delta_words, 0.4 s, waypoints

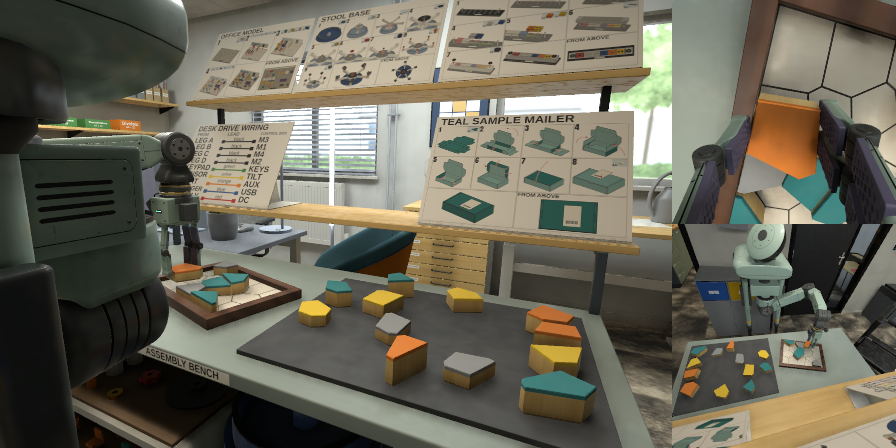R -337 238 800, 0 100 0, 49 0 87, 52. Base. Camera 310, 0 18 98, 100 -1 0

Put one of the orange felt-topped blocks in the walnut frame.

R down 13 near 4 cw 1 close 9 B500500500
